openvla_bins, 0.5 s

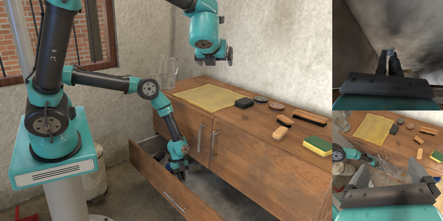R 174 -179 884, 35 23 91, 92 7 -37, 94. L 90 391 1437, 18 98 8, 94 -20 29, 10. Camera 1052, 0 -90 -43

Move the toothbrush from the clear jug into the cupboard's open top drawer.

128 128 128 128 128 128 255 122 163 157 127 116 120 18
